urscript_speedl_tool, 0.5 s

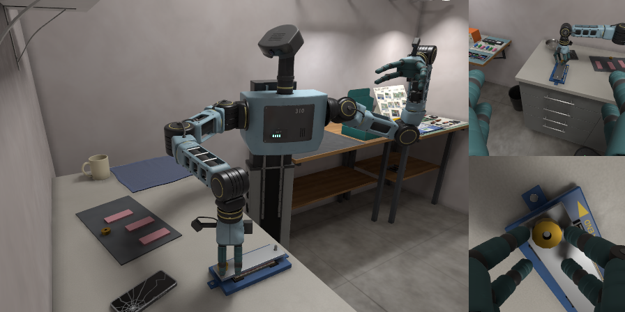R -13 517 617, -1 100 0, -1 0 100, 31, tips 19 -23 131, 19 24 131, -19 23 131, -19 -23 131. L 529 111 1001, -68 30 -67, -71 -4 70, 112, tips 19 66 131, 19 -66 131, -19 -66 131, -19 66 131. Base. Camera 1440, 0 35 94, 100 1 0

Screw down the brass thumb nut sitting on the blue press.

speedl(in_tool([0.020, 0.033, 0.000, 0.00, 0.01, -2.22]), a=5) # right
rq_move(186) # right
set_thumb([0.000, 0.000, 0.000]) # right
set_index([0.000, 0.000, 0.000]) # right
set_middle([0.000, 0.000, 0.000]) # right
set_ring([0.000, 0.000, 0.000]) # right
speedl(in_tool([0.000, 0.000, 0.000, 0.00, 0.00, 0.00]), a=5) # left
rq_move(0) # left
set_thumb([0.000, 0.000, 0.000]) # left
set_index([0.000, 0.000, 0.000]) # left
set_middle([0.000, 0.000, 0.000]) # left
set_ring([0.000, 0.000, 0.000]) # left
set_base([0.000, 0.000, 0.000])
